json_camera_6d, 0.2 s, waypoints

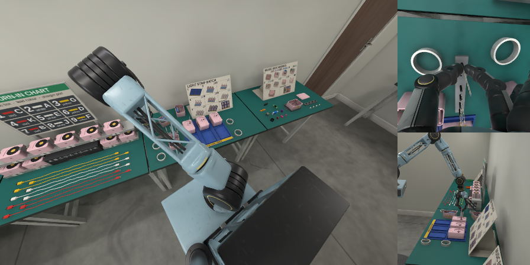R -354 24 1048, -5 52 86, -37 -81 46, 0, tips 0 -12 177, 30 124 157, 0 9 179, -30 121 161. Camera 1699, 0 -60 -80
{"arm": {"position": [-0.354, 0.024, 1.048], "rotation": [-0.928, 0.292, -0.230, -0.369, -0.805, 0.464], "gripper": 0.000, "thumb": [0.000, -0.012, 0.177], "index": [0.030, 0.124, 0.157], "middle": [0.000, 0.009, 0.179], "ring": [-0.030, 0.121, 0.161]}}

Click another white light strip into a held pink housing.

{"arm": {"position": [-0.354, 0.023, 1.048], "rotation": [-0.931, 0.292, -0.220, -0.364, -0.802, 0.474], "gripper": 0.000, "thumb": [0.000, -0.004, 0.172], "index": [0.030, 0.116, 0.163], "middle": [0.000, -0.007, 0.171], "ring": [-0.030, 0.116, 0.165]}}
